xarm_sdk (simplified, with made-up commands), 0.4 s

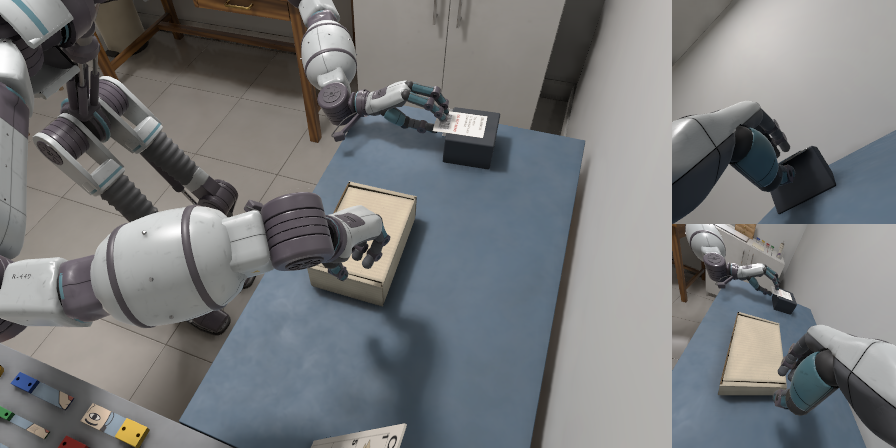R 742 -264 150, -5 0 -100, 38 93 -1, 25, tips 21 35 153, 30 80 154, 6 81 154. L 749 222 79, 90 9 -42, -42 -4 -91, 25, tips 22 -35 153, 30 -81 154, 5 -80 155. Base. Camera 973 -712 881, -31 55 -78, 91 40 -8
right.set_servo_cartesian([742.2, -264.1, 150.3, -179.2, -2.8, 157.8])
right.set_gripper_position(181)
right.move_thumb(21.3, 34.8, 153.2)
right.move_index(29.9, 80.1, 154.3)
right.move_middle(5.8, 81.0, 154.1)
left.set_servo_cartesian([749.3, 221.6, 78.7, -115.1, -0.2, -84.5])
left.set_gripper_position(178)
left.move_thumb(21.5, -35.1, 153.0)
left.move_index(29.9, -80.7, 154.3)
left.move_middle(5.3, -80.2, 154.6)
base.move(0.0, 0.0, 0.0)

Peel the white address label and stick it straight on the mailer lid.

right.set_servo_cartesian([742.2, -264.1, 150.1, -179.2, -2.8, 157.8])
right.move_thumb(21.2, 34.8, 153.3)
left.set_servo_cartesian([752.1, 222.1, 81.7, -115.0, -0.2, -84.5])
left.set_gripper_position(177)
left.move_thumb(21.8, -34.8, 153.0)
left.move_index(29.9, -80.1, 154.3)
base.move(0.1, 0.0, 0.0)
